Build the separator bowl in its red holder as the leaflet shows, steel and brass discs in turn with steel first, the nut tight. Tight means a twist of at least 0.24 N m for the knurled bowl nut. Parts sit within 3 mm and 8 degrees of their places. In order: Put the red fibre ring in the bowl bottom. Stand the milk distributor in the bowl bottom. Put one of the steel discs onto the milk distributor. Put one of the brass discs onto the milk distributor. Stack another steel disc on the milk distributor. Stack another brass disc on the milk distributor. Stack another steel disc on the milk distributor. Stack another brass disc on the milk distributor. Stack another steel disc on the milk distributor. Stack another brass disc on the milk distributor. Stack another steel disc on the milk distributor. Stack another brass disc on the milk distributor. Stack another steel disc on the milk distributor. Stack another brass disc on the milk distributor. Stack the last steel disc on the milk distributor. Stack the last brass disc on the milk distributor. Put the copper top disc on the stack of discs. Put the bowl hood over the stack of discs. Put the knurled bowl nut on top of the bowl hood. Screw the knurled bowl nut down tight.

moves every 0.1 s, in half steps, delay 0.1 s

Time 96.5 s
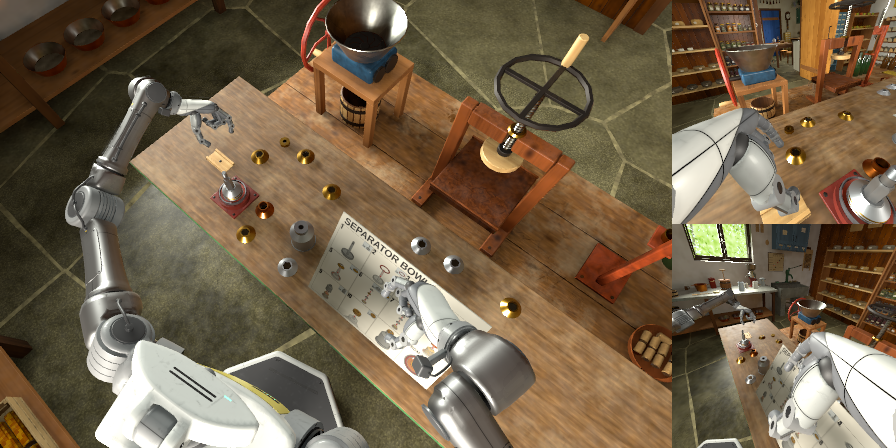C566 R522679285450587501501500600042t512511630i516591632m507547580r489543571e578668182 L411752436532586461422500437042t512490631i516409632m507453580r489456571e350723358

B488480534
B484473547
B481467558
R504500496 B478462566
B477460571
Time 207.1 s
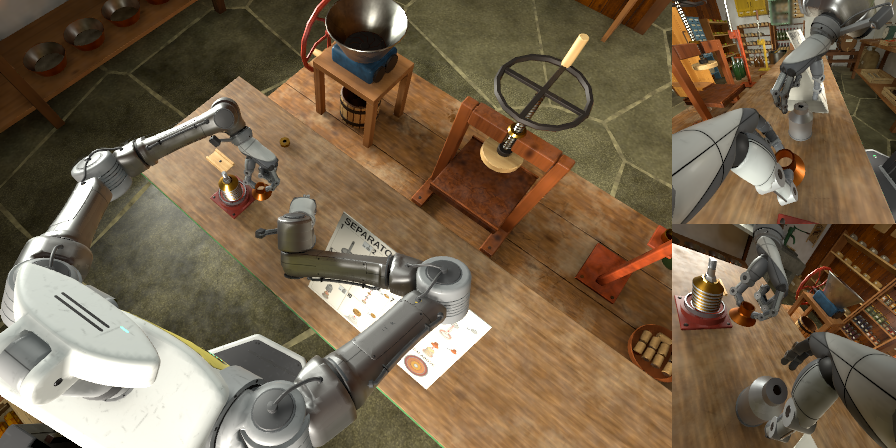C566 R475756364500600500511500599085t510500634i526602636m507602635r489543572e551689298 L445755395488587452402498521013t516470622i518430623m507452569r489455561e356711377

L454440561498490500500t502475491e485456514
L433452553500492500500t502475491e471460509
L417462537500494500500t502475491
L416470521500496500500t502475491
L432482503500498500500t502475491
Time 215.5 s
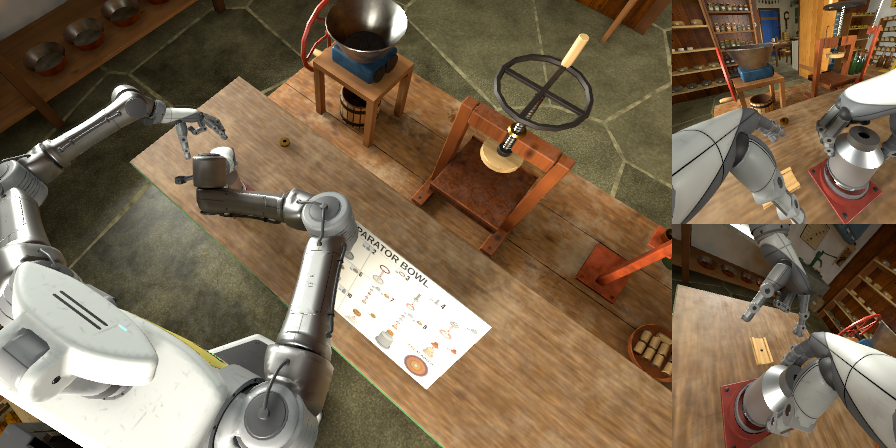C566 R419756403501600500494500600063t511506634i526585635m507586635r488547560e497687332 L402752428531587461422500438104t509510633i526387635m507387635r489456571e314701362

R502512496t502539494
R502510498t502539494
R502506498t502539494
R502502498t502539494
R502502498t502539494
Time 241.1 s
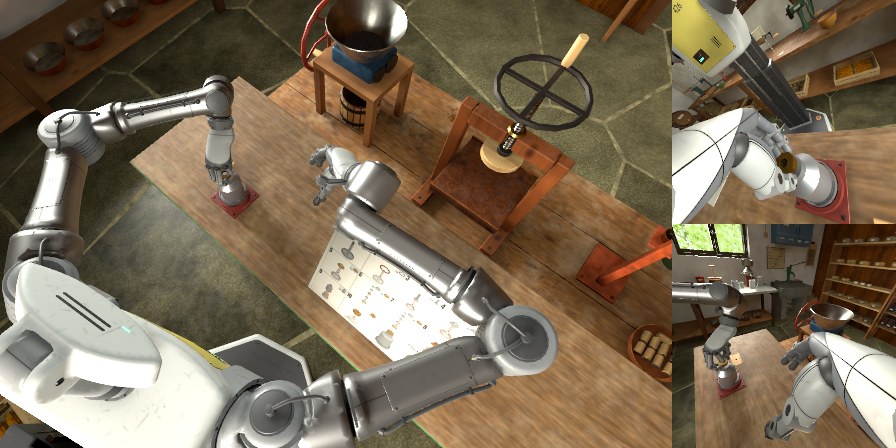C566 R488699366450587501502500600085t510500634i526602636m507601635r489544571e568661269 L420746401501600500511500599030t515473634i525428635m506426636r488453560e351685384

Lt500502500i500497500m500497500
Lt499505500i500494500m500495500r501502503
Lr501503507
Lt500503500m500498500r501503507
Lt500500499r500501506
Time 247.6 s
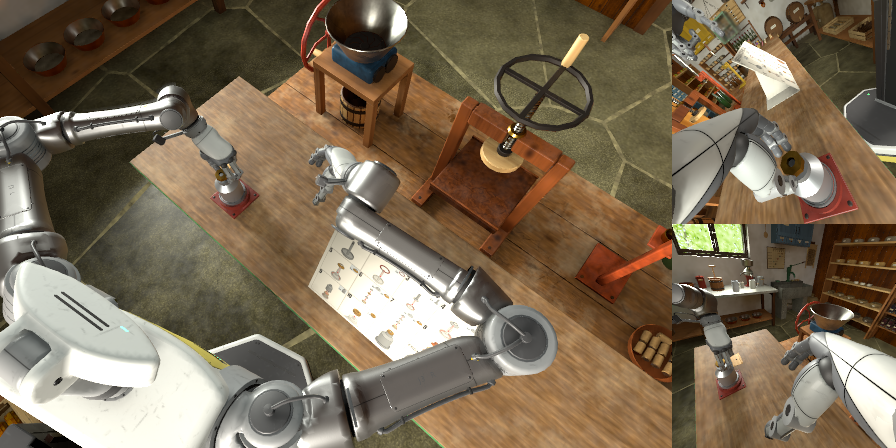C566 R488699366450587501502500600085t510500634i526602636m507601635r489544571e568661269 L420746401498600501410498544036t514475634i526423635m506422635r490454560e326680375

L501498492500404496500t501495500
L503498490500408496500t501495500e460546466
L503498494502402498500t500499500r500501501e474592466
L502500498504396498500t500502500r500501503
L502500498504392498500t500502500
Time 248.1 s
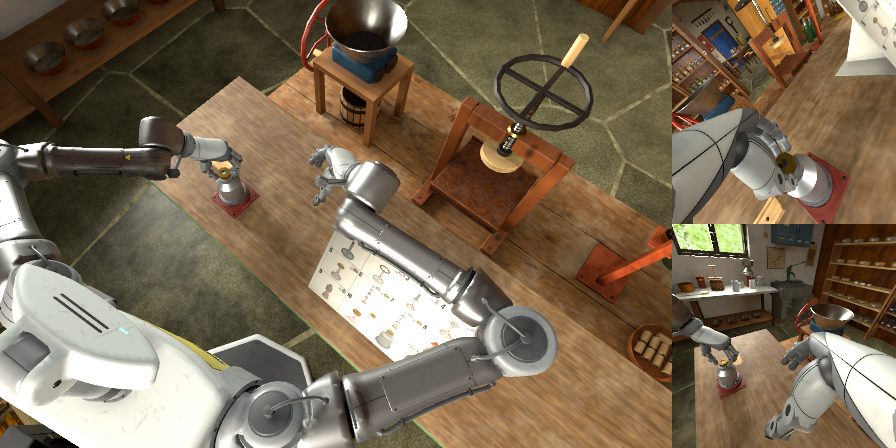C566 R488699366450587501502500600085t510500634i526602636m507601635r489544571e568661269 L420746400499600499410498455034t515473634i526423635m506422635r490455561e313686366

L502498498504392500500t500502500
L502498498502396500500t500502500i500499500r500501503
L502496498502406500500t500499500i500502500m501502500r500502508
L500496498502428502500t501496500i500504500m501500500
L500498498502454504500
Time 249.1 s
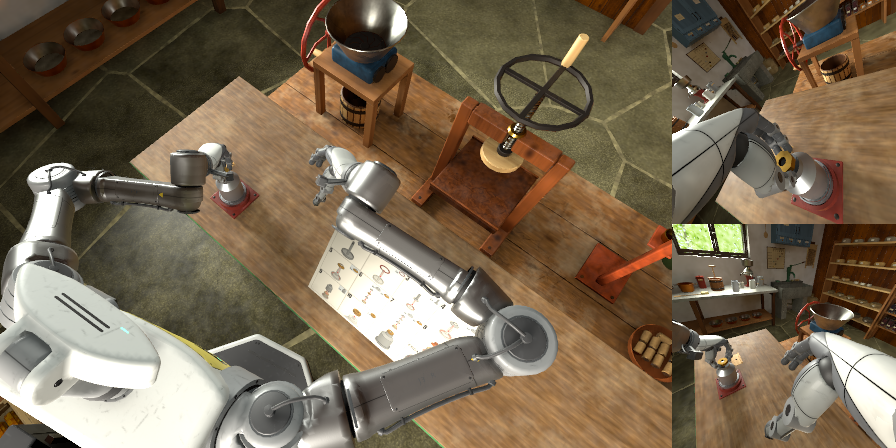C566 R488699366450587501502500600085t510500634i526602636m507601635r489544571e568661269 L420746400500600500495500400030t515469634i526426635m507421635r490457571e331712368

L500498498500562500500
L498498498500588500500t500500499i500501500m499501500
L496500498498604500500t500494498i500504499m499504499r500499499
L496500500498608498500t501489496i500507498m499506498r500500497
L496496502500608496500t501488496m500506498
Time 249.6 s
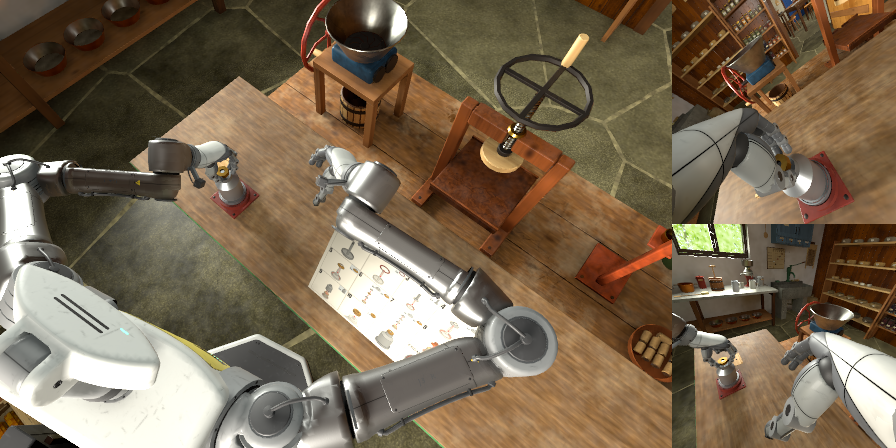C566 R488699366450587501502500600085t510500634i526602636m507601635r489544571e568661269 L420747399498600500431498428026t516467634i525428635m506423635r490457571e317700365

L498496502500602496500t501489497i499504499m500506499r500500497e490408515
L498496504500596498500t500493498m500505499r500500497
L499496506500594498500t499495499m500505499r500500497
L501496506500594498500t499496499i500501500r500500497
L503496506498600498500t499495499m500502499r500500497
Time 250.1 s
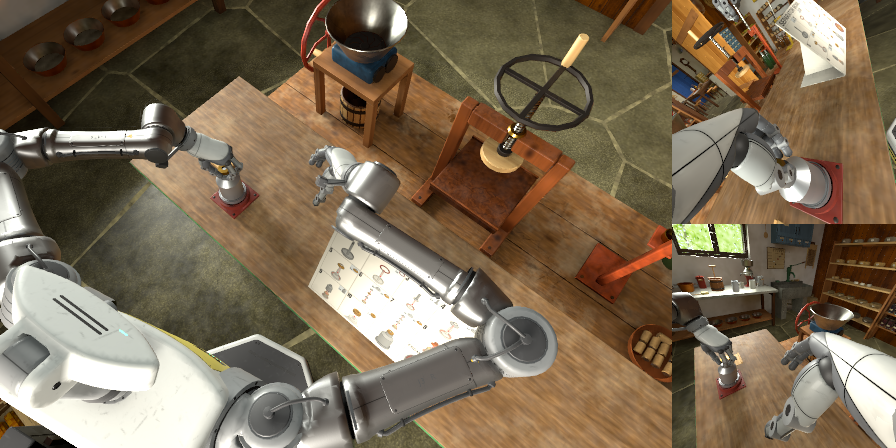C566 R488699366450587501502500600085t510500634i526602636m507601635r489544571e568661269 L419747399499600501401499512012t517460632i524433633m506428634r490457566e316680369

L505496506498606498500t500495499i500502500m500501500r500499497
L509496507498610498500t499496499i500502500m500501500
L511494507500610500500t499497499i500502500m500502500r499499498e605520545
L515494505500608500500t499497499i500502500m500502500r499499498e609504543
L518494502500604500500t499497500m500502500e606496537
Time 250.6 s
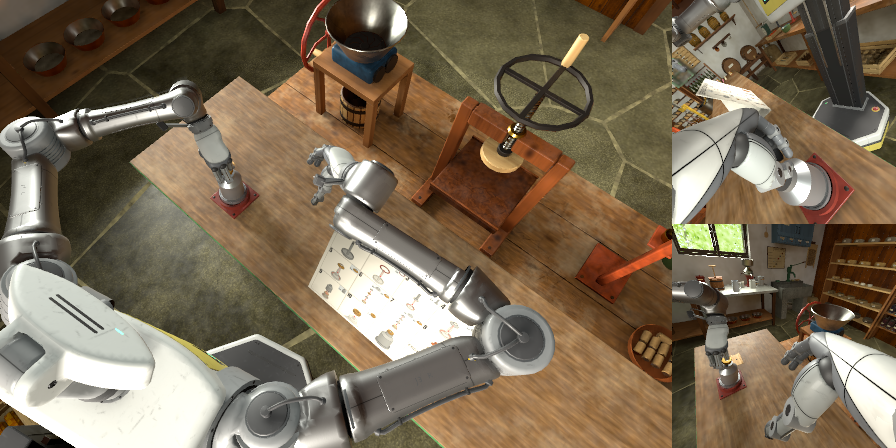C566 R487699366450587501502500600085t510500634i526602636m507601635r489544571e568661269 L417747400500600500453500588005t518455631i524436634m506431633r489456562e334684379

L520494498500588500500t499500500i500499500m500500501r500499500e589496527
L522494496500564500500t497510502i501493501m500495501r500501505
L521494494500538500500t496520503i501487502m500491501r500502509
L519494492500518500500t496522503i501487501m500491501r500501509
L519496492t496523503i500492501r500500506
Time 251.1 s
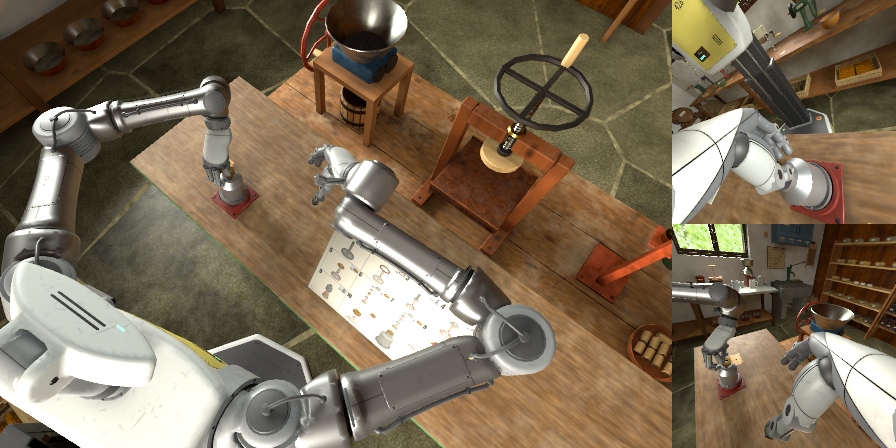C566 R488699366450587501502500600085t510500634i526602636m507601635r489544571e568661269 L418747401499600500509500600021t516463632i525427635m506425635r489457567e350683384

Lt498514501
Lt499506500
Lt500498500
Lt501495500
L494498499
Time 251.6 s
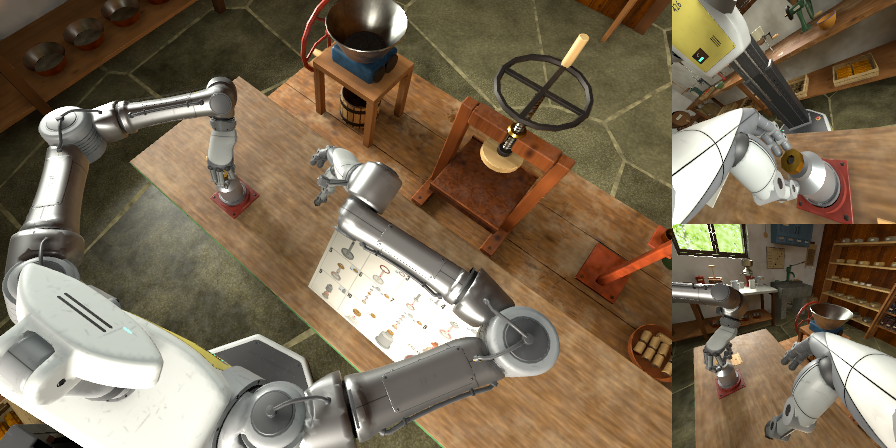C566 R489699366450587501502500600085t510500634i526602636m507601635r489544571e568661269 L421746400500600500511500599043t513481634i525422636m506421635r489456571e353683385

L492500499
hold
hold
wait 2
L498498498500496500500
L498498498500472500500t500499500
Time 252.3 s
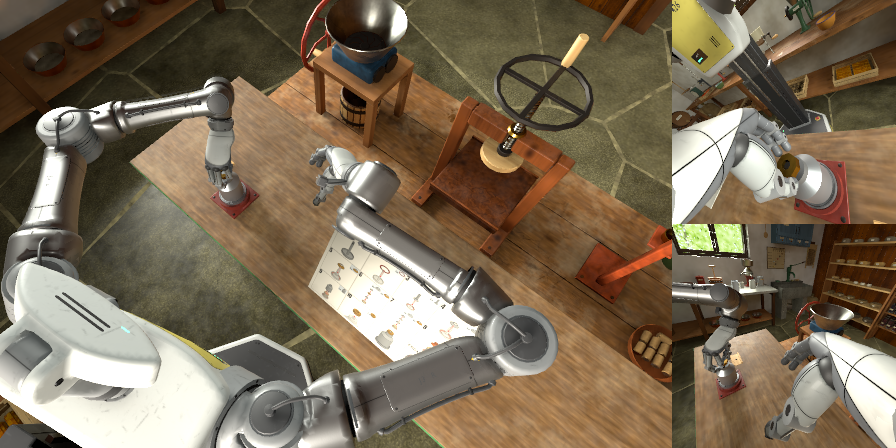C566 R488699366450587501502500600085t510500634i526602636m507601635r489544571e568661269 L419747400500600500511500599040t514478634i525422636m506421635r489456571e351683384

L498498498500442500500
L496498498502416498500
L496498496502398498500e417490474
L496498496500392498500
L498498498500390498500
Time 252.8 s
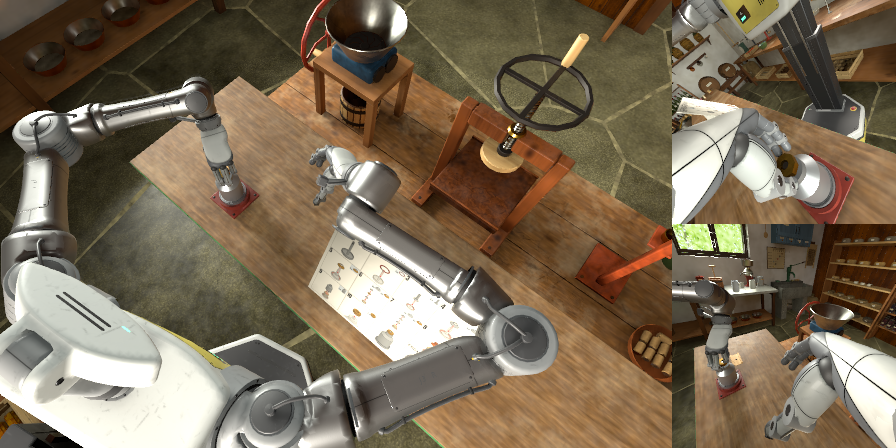C566 R488699366450587501502500600085t510500634i526602636m507601635r489544571e568661269 L419747400499600501455499589040t514477634i525422636m506421635r489456571e338682381

L500498500500390498500e417476460
L500498500502390498500
L498498498502396498500
L499498494502406496500e450510465
L503498492502408496500e460562464
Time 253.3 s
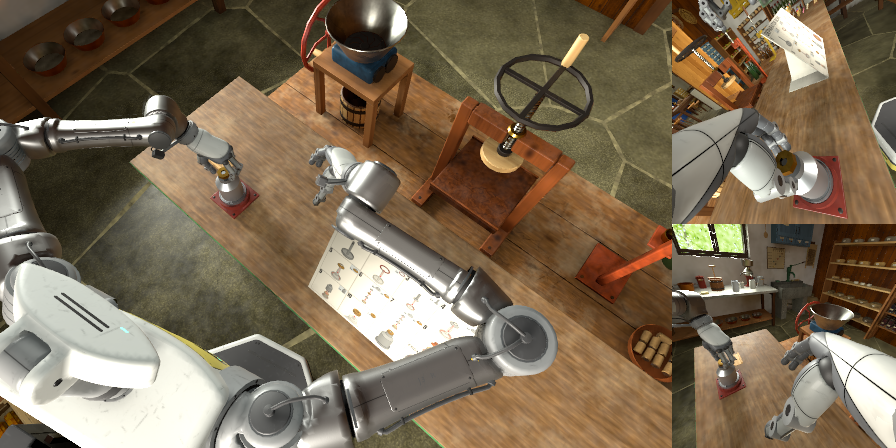C566 R488699366450587501502500600085t510500634i526602636m507601635r489544571e568661269 L418747401498600500401498510039t514477634i525422636m506421635r489456571e317676370

L503498494502402498500e477594468
L502498498502394498500
L502498500504390498500
L502498498504392500500
L502498498502396500500
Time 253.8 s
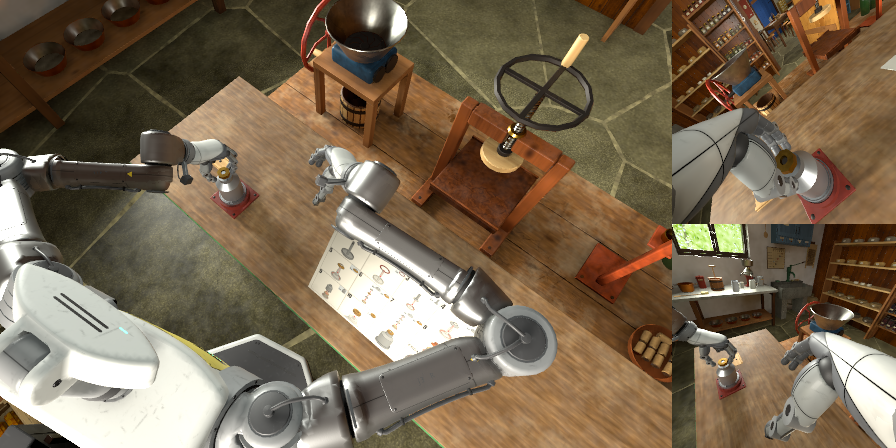C566 R488699366450587501502500600085t510500634i526602636m507601635r489544571e568661269 L419747400500600499432499427040t514477634i525422636m506421635r489456571e314695364

L502498498502414500500t501496500i500504500m500503500
L502498498502436502500t501495500i500501500m500505500
L500498496502462502500t501495500
L498498496502484502500t501496500m500505500
Lt501496500m501500500
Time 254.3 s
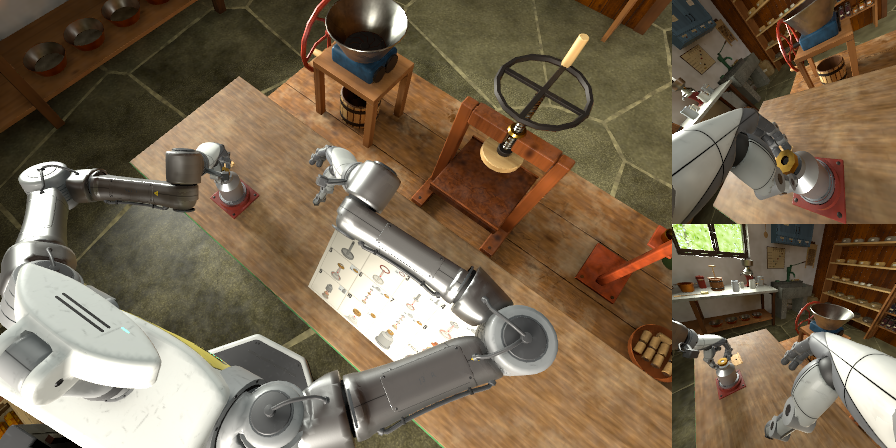C566 R488699366450587501502500600085t510500634i526602636m507601635r489544571e568661269 L419747400501600500494500400033t515473634i525423636m506425635r489456571e328711367

L500498498t501496500
L500498498500514502500t501496500
L500498498500542502500t500498499i500502499m500503499e461464496
L500500498500572500500t500495498i500505499m499506498r500500497
L498500498498594498500t500492498i500505499m499507498
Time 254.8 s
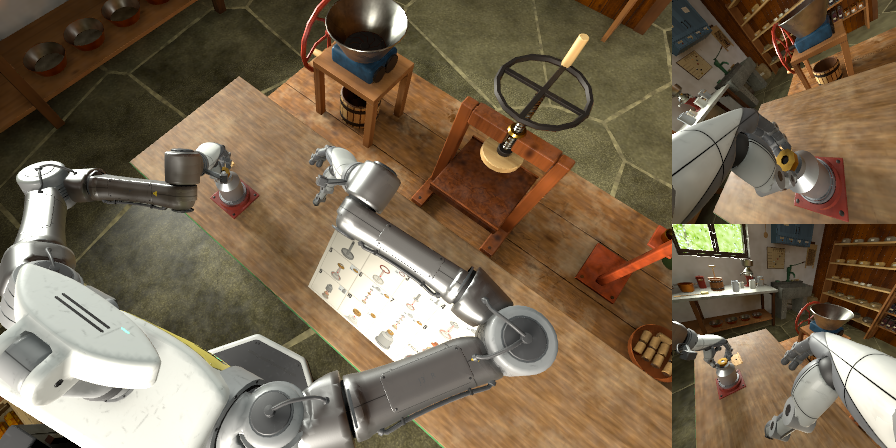C566 R488699366450587501502500600085t510500634i526602636m507601635r489544571e568661269 L419747400500600500487500401030t515469634i525422636m507424636r489456571e326708367

L498498496498606498500t501491498i500505500r500500497
L500498496500610498500t501489497i499505499r500500497
L500498496500606498500t501489497i499506499m500507499r500500497
L500498498498598498500t500488496i499507498m500507498r500500497e504414522
L500498500498592498500t500488497r500499497
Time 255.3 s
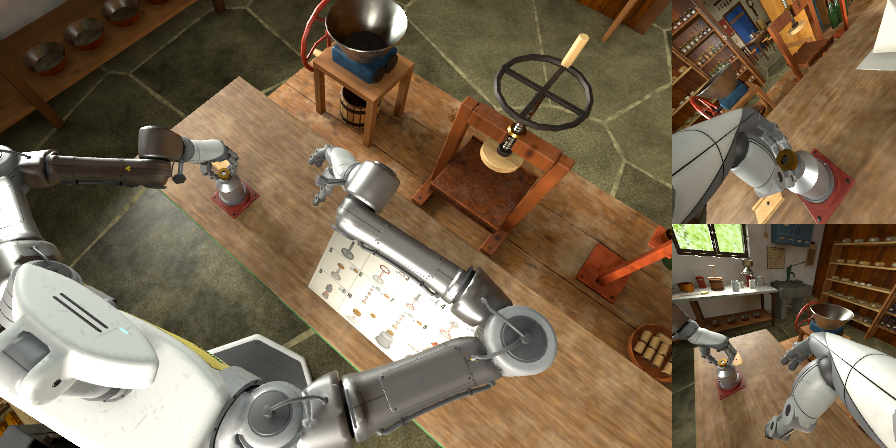C566 R488699366450587501502500600085t510500634i526602636m507601635r489544571e568661269 L419747400498600501410499457027t516468634i525424635m506426635r489456566e312687365

L498498500498592498500t500488497r500499497
L500498496498594500500t500487497i500505499r500499497
L503496494498600500500t500487497r500499497
L503496494498606500500t500487496m501505499
L504498496498610500500t500487496r500499498
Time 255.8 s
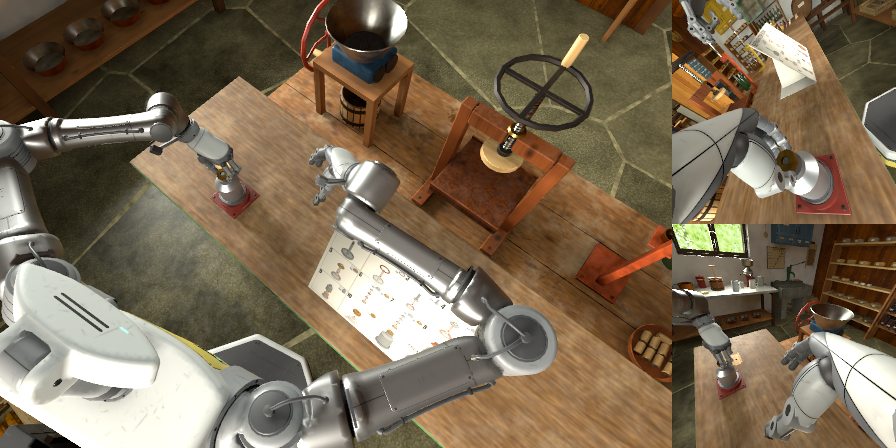C566 R488699366450587501502500600085t510500634i526602636m507601635r489544571e568661269 L418747401499600501409499542027t515469634i526425635m506427635r489455562e321679373

L502498496498610502500t500487496r500499499e603520544
L502496496500606502500t500487497e603504540
L502496496500600502500t500489497
L500496496500580504500t500496499i500502500m500502499e577502522
L500498496500556504500t500500499i500499500m500500499
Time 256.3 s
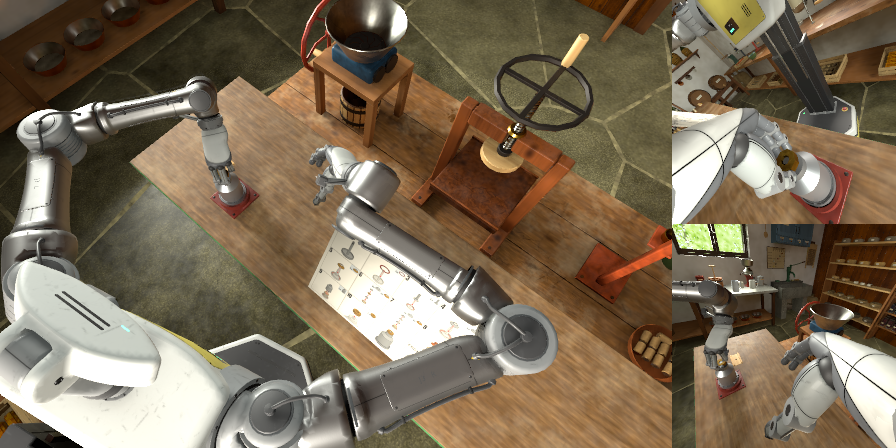C566 R488699366450587501502500600085t510500634i526602636m507601635r489544571e568661269 L419747400502600500484500599027t515469634i526425635m507427635r489454560e344683383

L500498496500530502500t500501500m500499500
L500498496500512502500
L498498498i500498500m500498500
Lt500500499i500497500m500497500
Lt500501499m500496500
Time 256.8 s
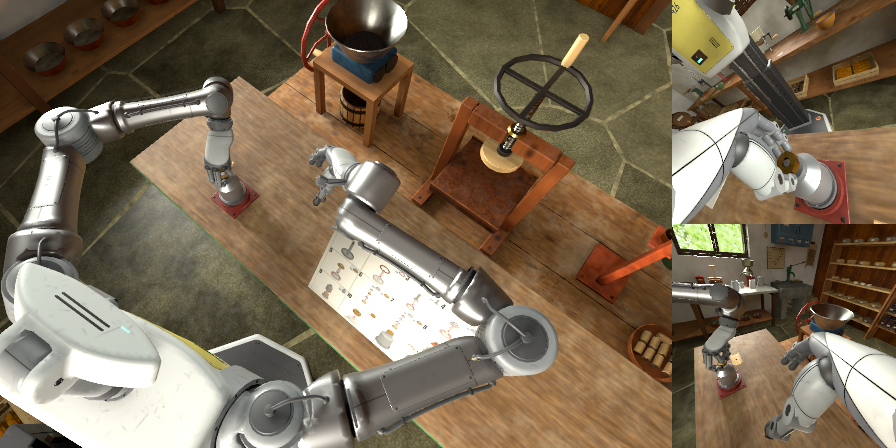C566 R488699366450587501502500600085t510500634i526602636m507601635r489544571e568661269 L419747400500600500511500599032t515473634i526424635m507426635r489453560e351683384

Li500499500
Lt500499500i500501500m500499500
hold
Lt501497500
Lt501496500
hold
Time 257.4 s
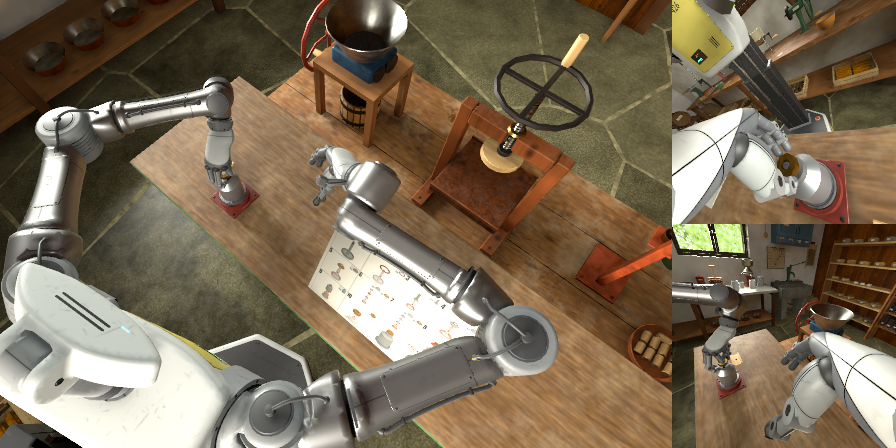C566 R488699366450587501502500600085t510500634i526602636m507601635r489544571e568661269 L419747400500600500511500599037t514476634i526422635m507422635r489453560e351683384

L498498496500484500500t501496499
L498498496500456500500t501496499
L498498496500428500500e453494489
L498498496500406500500
L496498498502396498500
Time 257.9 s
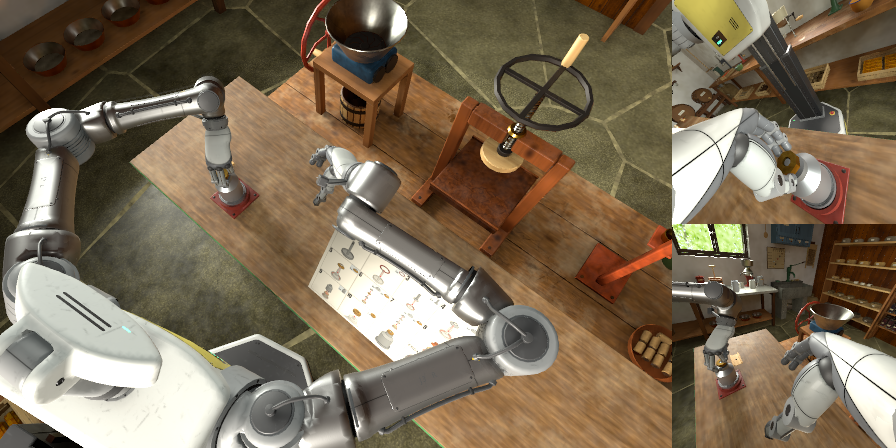C566 R488699366450587501502500600085t510500634i526602636m507601635r489544571e568661269 L419747400499600500482500598034t515473633i526423635m507422635r489453560e345683383

L496498496502392498500e408484463
L498498496500390498500
L500500496500388498500
L500500498502394498500t500499500
L500498496502404496500t499503501r500502503
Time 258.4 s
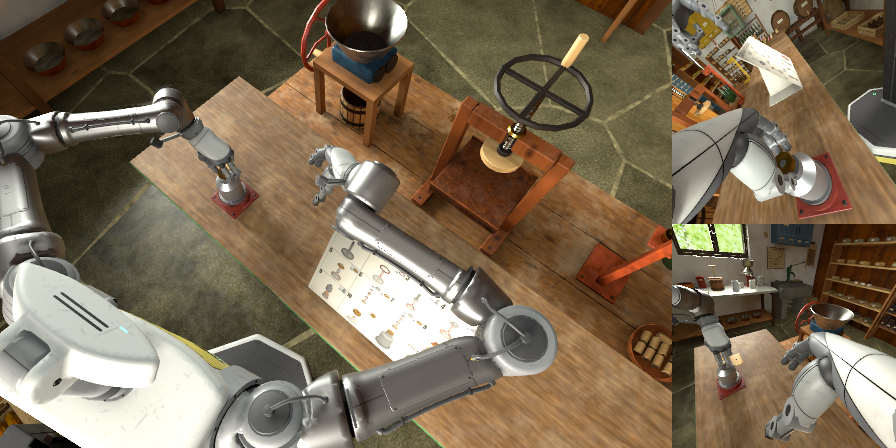C566 R488699366450587501502500600085t510500634i526602636m507601635r489544571e568661269 L418747400498600500408498538033t515472633i526423635m507422635r489453560e322677373

L501498494502410496500t499504501r500502504e456528466
L501498494502406498500e466578465
L502498496502400498500
L500498498504394498500
L502498498504392498500
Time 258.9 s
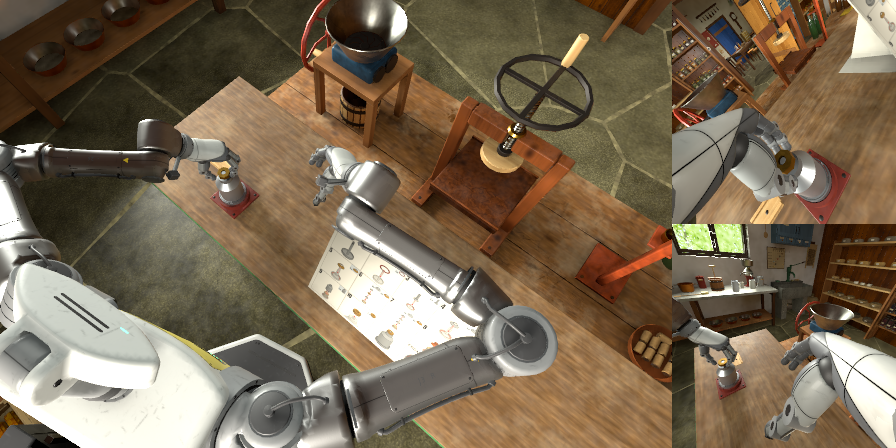C566 R488699366450587501502500600085t510500634i526602636m507601635r489544571e568661269 L418747400499600499412498452037t514475634i526423635m507421635r489455564e312687365

L502498498504394498500
L502498498502400500500t500499500i500499500m499501500r500501508
L500498498502422502500t501496500m500499500
L500498496502446502500m500499500
L500498496500470502500t501496500i499500500
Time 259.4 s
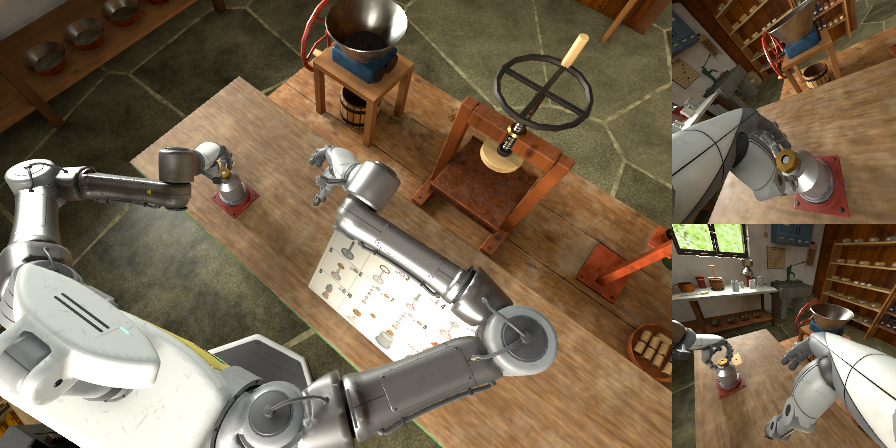C566 R488699366450587501502500600085t510500634i526602636m507601635r489544571e568661269 L419747400501600500483500402036t515474634i526421635m507421635r489457570e325707367

Lt501497500
Lt500497500
L500500498502504502500t500497500i500499500
L500500498502526500500
L500498498500554500500t500498500
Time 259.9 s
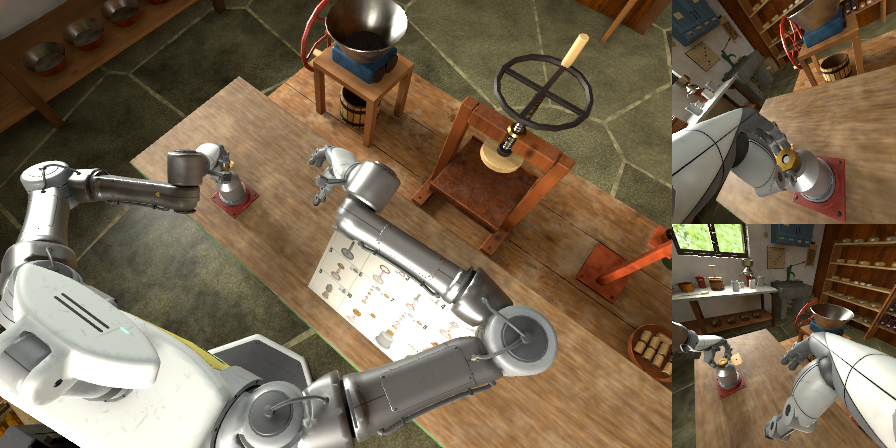C566 R488699366450587501502500600085t510500634i526602636m507601635r489544571e568661269 L419747400500600500495500400032t515469634i525421635m507420635r489456572e329710368

L498498498500580500500t500501500m500501500e430438485
L496498498498600500500t500495498i500503499m500504499r500500498
L496498498498608498500t501489497i500506499m500506498r500500497
L498496498500608496500t501487496i499506499m500507498r500500497
L502496498500604496500t500489497r500500497
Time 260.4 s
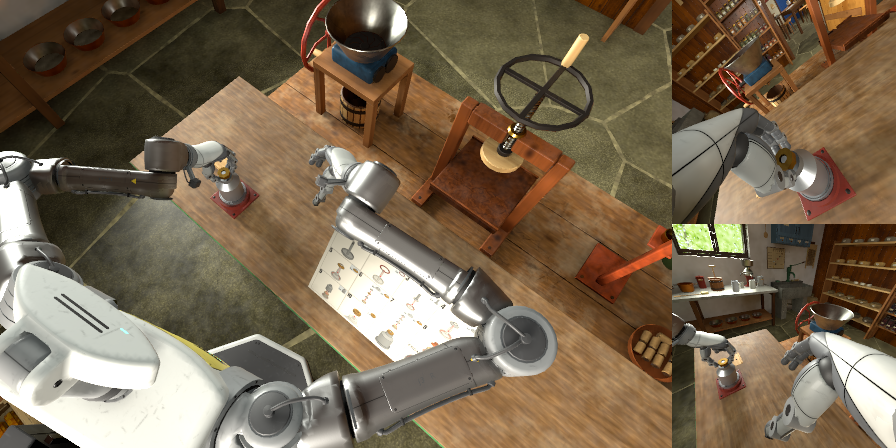C566 R488699366450587501502500600085t510500634i526602636m507601635r489544571e568661269 L418747400498600500428498431029t516467633i526421635m507422635r489456570e313694364

L500496498498596498500t500490497r500500497e513416525
L500496500498590498500t500490498i500506500r500500497
L500496500500590498500t500490498r500499497
L502496496500594498500t500490497r500499497
L501496494498600500500t500488497i499506499m500507499r500499497
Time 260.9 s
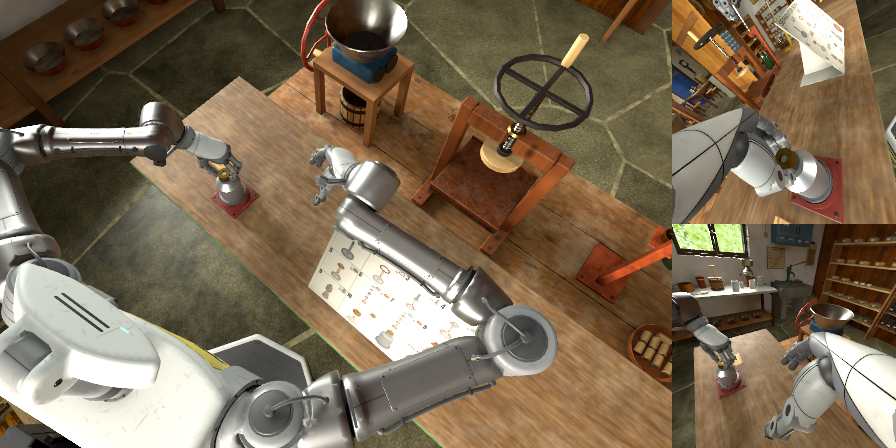C566 R488699366450587501502500600085t510500634i526602636m507601635r489544571e568661269 L418747401499600501401499513028t516466634i525422635m507422635r489456565e316677370

L503496494498606500500t500488497r500499497
L504496496498610500500t500488497r500499497
L502496496498610502500t500487497m500506498r500499498e603522542
L501496494500604502500t500487497r500499499e600502538
L501498494500594502500t500491497i500504499m500504498
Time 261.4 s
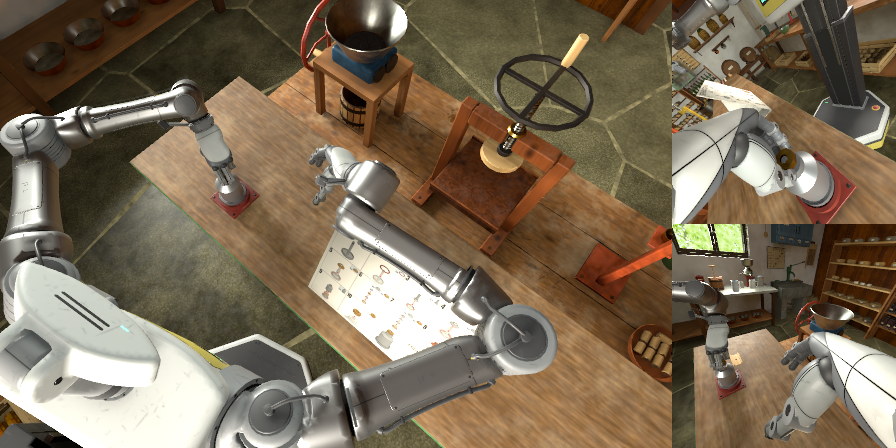C566 R488699366450587501502500600085t510500634i526602636m507601635r489544571e568661269 L418747400501600500455500589028t516467634i525423635m507423636r489454561e337683380

L499498494500572504500t500497499i500501500m500501500
L499498494500548504500t500500499i500499500m500499500r500501501e550500513
L498498496500526502500t500499500i500498500
Lt500499500i500498500m500498500
Lt500499500i500498500m500498500
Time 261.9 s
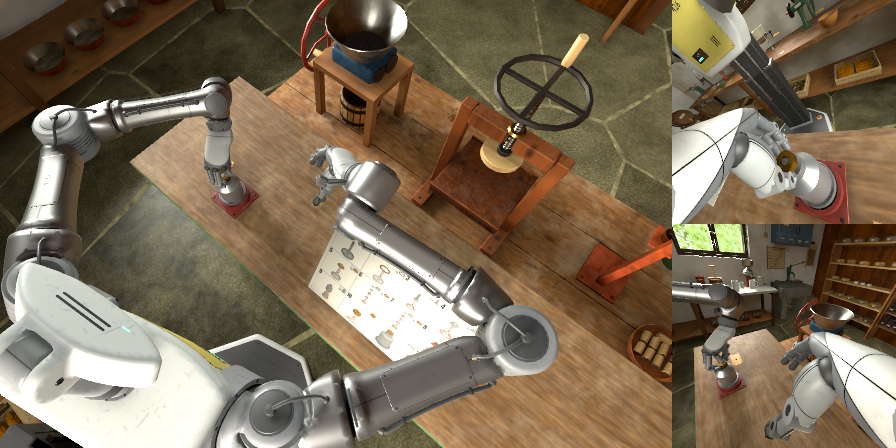C566 R488699366450587501502500600085t510500634i526602636m507601635r489544571e568661269 L419747400501600500511500599031t515470634i525423635m506423635r489455561e350682384

Lt500501499i500496500m500496500
Li500497500m500497500
Li500499500m500499500
Li500502500m500501500
hold
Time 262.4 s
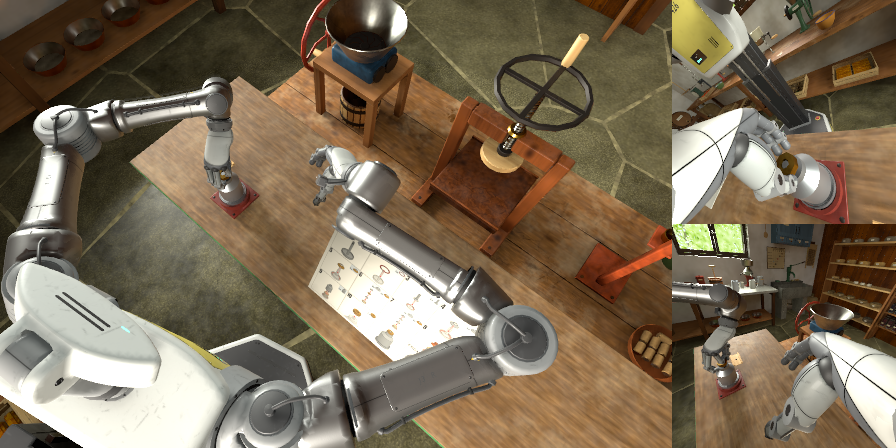C566 R488699366450587501502500600085t510500634i526602636m507601635r489544571e568661269 L419747400500600500511500599039t514475634i525419635m507419635r489455561e351682384

Lt501496499i500502500m500501500
Lt501495499
L500498496500496500500
L500498496500474500500t501495500
L500498496500446500500
L498498496502420500500t501495500
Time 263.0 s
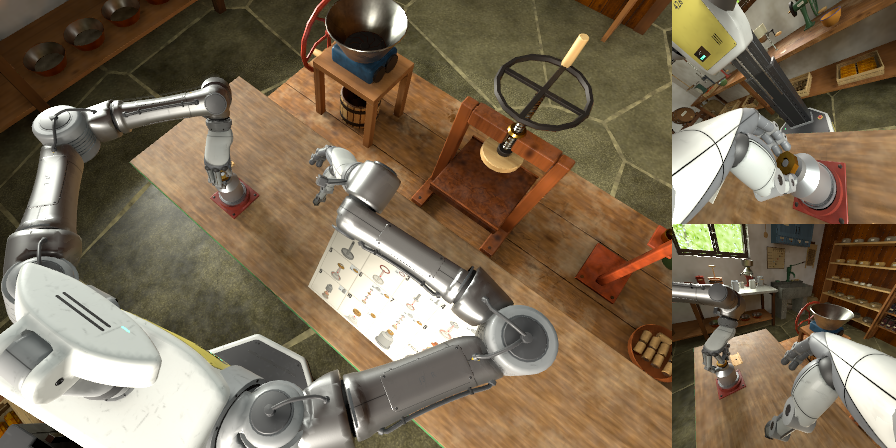C566 R488699366450587501502500600085t510500634i526602636m507601635r489544571e568661269 L419747400500600500503500600036t515473634i525421635m506420635r489455561e349682384

L496498496502402500500e423492476
L496498496500392498500
L498498496500390498500e412480463
L498498496500390498500
L498500496502390498500
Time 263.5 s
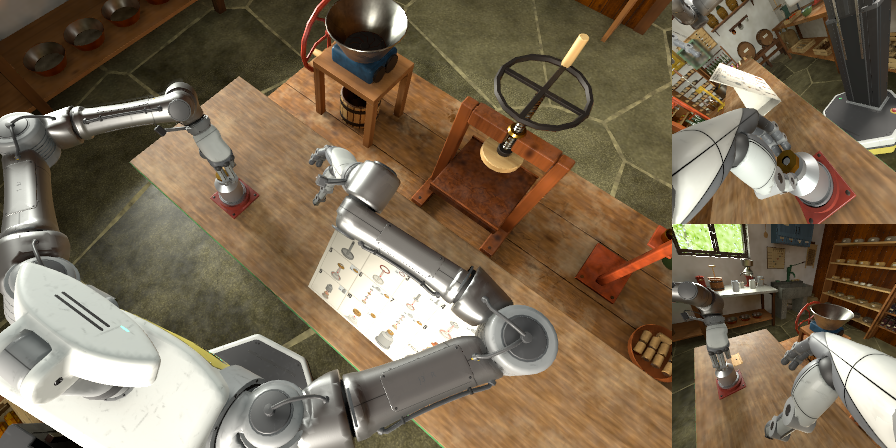C566 R488699366450587501502500600085t510500634i526602636m507601635r489544571e568661269 L418747400499600500425499566035t515472634i525421635m506421635r489455561e328679377

L498498496502398498500
L501496494502408496500
L503498494502412496500t500502500e462550468
L501498494502406498500t499503500m500502500e472594467
L500498498502400498500t499503500
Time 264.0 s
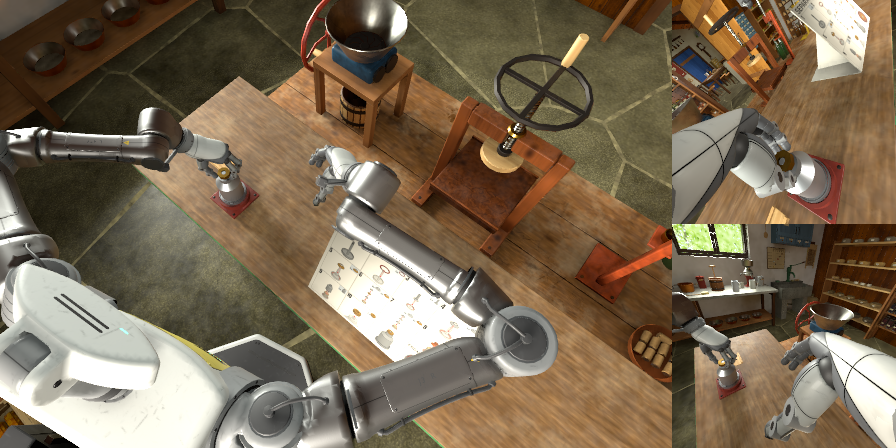C566 R488699366450587501502500600085t510500634i526602636m507601635r489544571e568661269 L418747400498600499402498481033t515469634i525421635m507419636r489455561e313678367

L500498500504394498500
L500498500504392500500m500503499
L500498500504396502500
L502496498504406502500t500499500i500502500m500501499r500502510
L502496498502430502500t500497500i500501500e569548521
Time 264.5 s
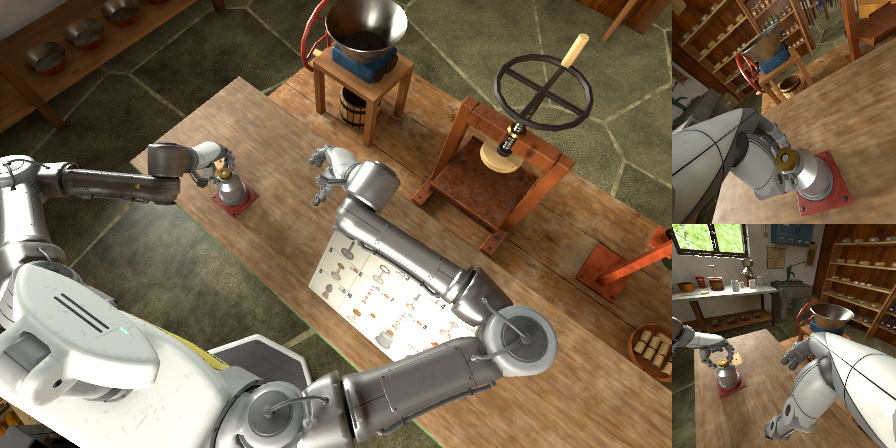C566 R488699366450587501502500600085t510500634i526602636m507601635r489544571e568661269 L418747400500600499459499409035t515472634i525420635m507421635r489455561e319702365

L500498496502454502500m500499500
L498498496502478502500
Lt500498501
Lt500498501i500501500
L500498498500508500500t500497500
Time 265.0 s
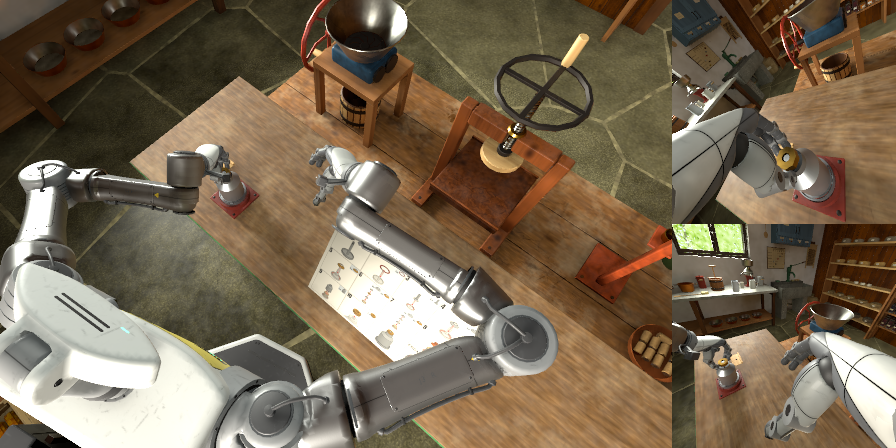C566 R488699366450587501502500600085t510500634i526602636m507601635r489544571e568661269 L418747400500600500495500400033t515469634i526420636m507420635r489457571e328709368

L500498498500534500500t501495500
L500498498500562500500t501495500
L498498498500588500500t500499499i500503499m500501500
L498498498500602500500t500494497i499505499m500504499r500500498e428418483
L498498500500608498500t501489496i499507499m500507499r500500497
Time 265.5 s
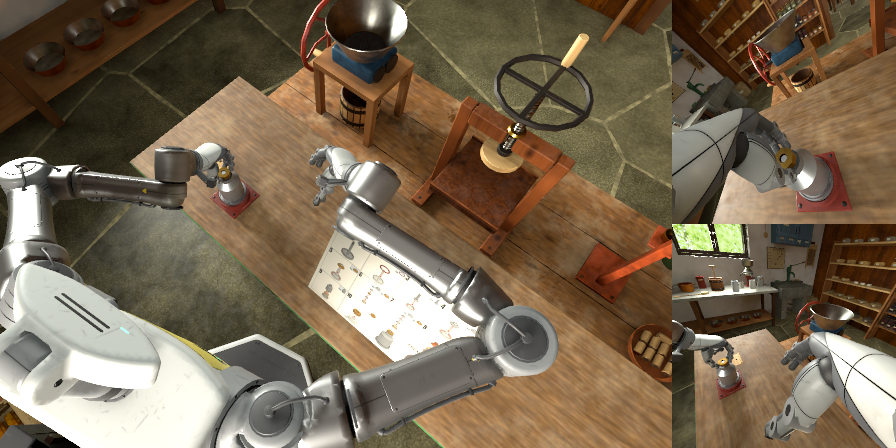C566 R488699366450587501502500600085t510500634i526602636m507601635r489544571e568661269 L419747399499600500455499411030t516466635i526420636m507420635r489457571e318702365

L498498500498608498500t501487496i499507499m500507498
L498496498498602498500t501487496r500500497
L500498498498594498500t501487496r500500497e519426526
L500498498498590498500t500488496r500500497
L500496498498590498500t500488497r500499497
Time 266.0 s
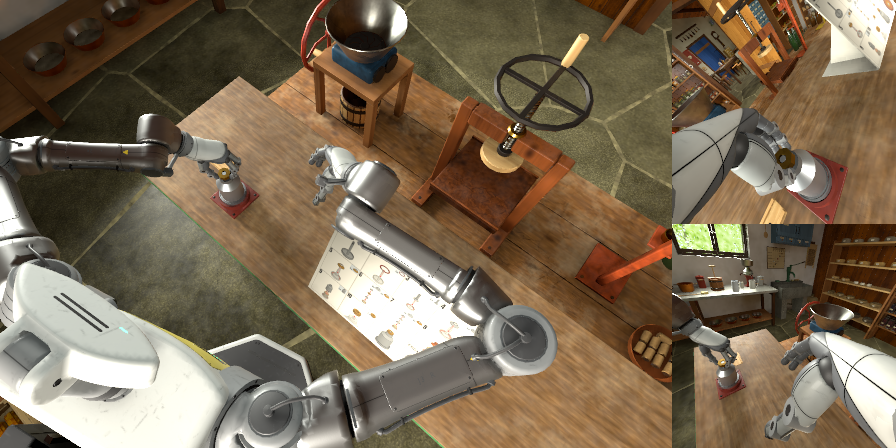C566 R488699366450587501502500600085t510500634i526602636m507601635r489544571e568661269 L418748400498600500401499485027t516465634i525422635m506421634r489457567e313679367

L502496496498594498500t500488497r500499497
L501496494498602500500t500488497r500499497
L503496494500608500500t500488496i500505499r500499497
L503496494498610500500t500487496
L503496494498608502500t500487496r500499498e603514542
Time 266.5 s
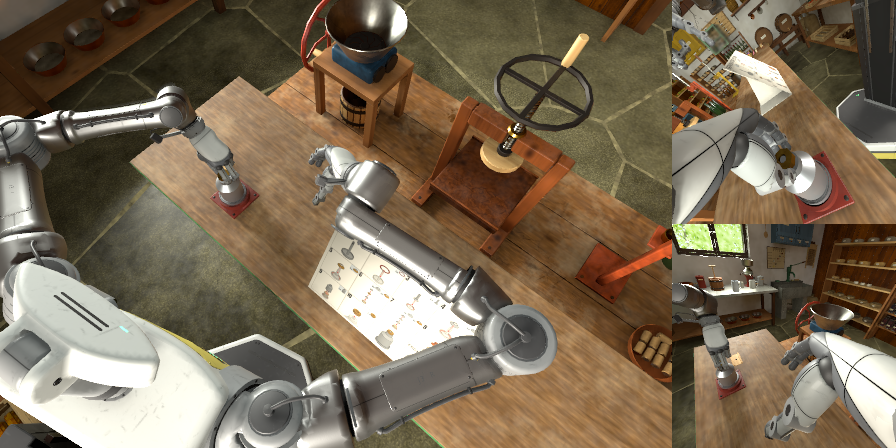C566 R488699366450587501502500600085t510500634i526602636m507601635r489544571e568661269 L418747400500600501427500569027t516466634i525423635m506422635r489455562e328680376

L501498494500604502500t500487496i499504499r500498499e598498536
L501498494500588502500t500492498i500502500m500503499r500499500
L499498494500566504500t500499500i500499500m500499500r500501501
L499498494500542504500t500499500
Lt500499499i500498500m500498500
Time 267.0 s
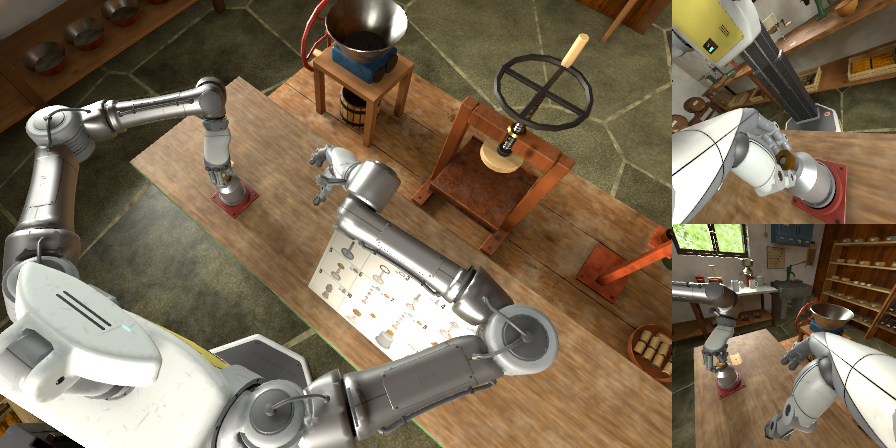C566 R488699366450587501502500600085t510500634i526602636m507601635r489544571e568661269 L418747400501600500503500600029t515469634i526424635m506422634r489454561e348682384

L500500496500504502500t500498499i500498500m500498500
Li500498500m500498500
Lt500499499i500497500m500497500
Lt500498499i500499500m500499500
Lm500501500
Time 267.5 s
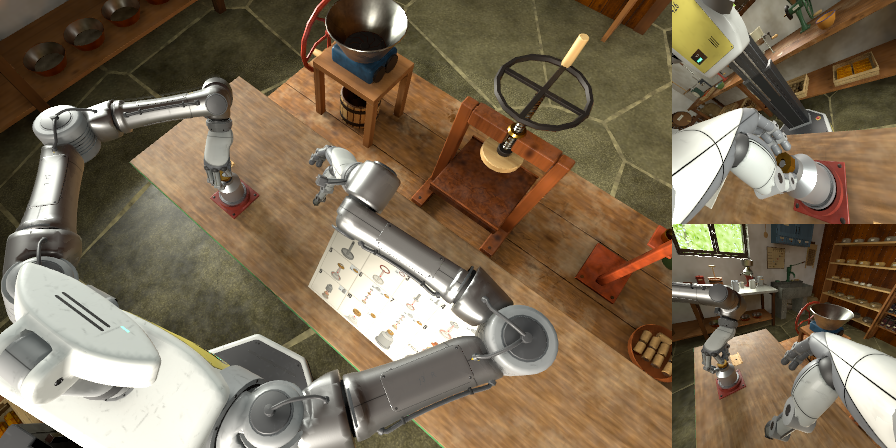C566 R488699366450587501502500600085t510500634i526602636m507601635r489544571e568661269 L419747400500600500511500599037t515472634i526420635m506419635r489455561e350682384

L498498496500488500500i500502500m500502500
L498498496500462500500t501496499i500502500m500503500
L498498496500434500500e455494489
L498498498502410500500t501495499i500501500m500502500
L498498496502398500500t501495500
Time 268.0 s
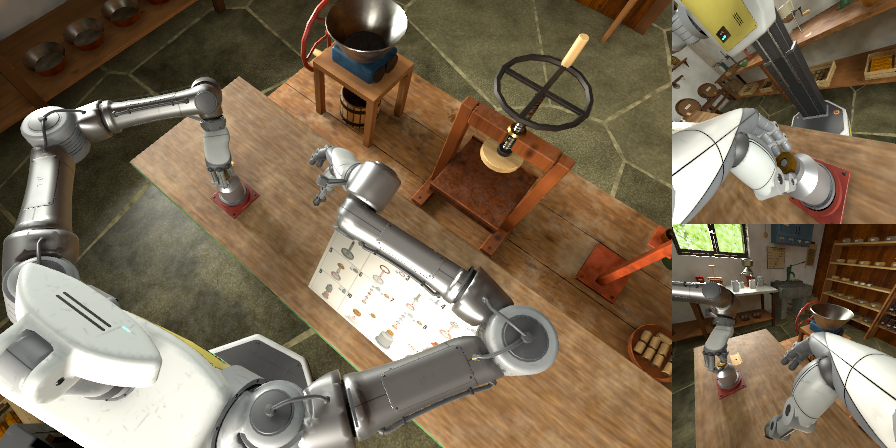C566 R488699366450587501502500600085t510500634i526602636m507601635r489544571e568661269 L419747400500600500476500597034t515472634i526422635m506422635r489455561e345682383

L498498496500394498500e414482467
L500498496500392498500
L500500496502392498500t501495499
L500498496502396498500
L500498496502404498500
